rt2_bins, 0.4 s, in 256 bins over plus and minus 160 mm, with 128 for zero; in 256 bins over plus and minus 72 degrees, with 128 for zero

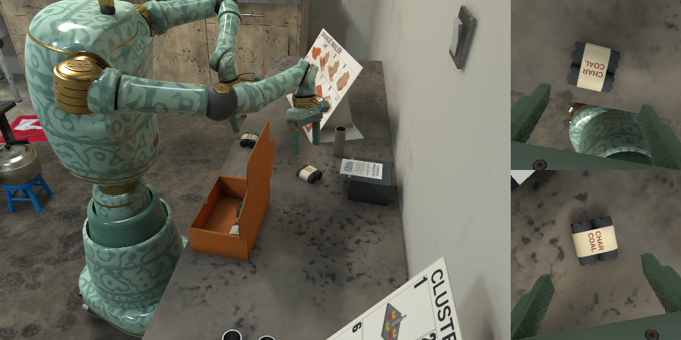R 618 -42 100, 7 -24 -97, -68 -73 13, 88. L 409 127 90, 19 -3 -98, -20 -98 0, 88. Base. Camera 506 -1089 758, -3 81 -58, 100 3 -2

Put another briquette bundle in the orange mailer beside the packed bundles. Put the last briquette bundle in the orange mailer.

0 137 112 89 129 128 127 57 141 130 91 128 128 129 61 128 128 128
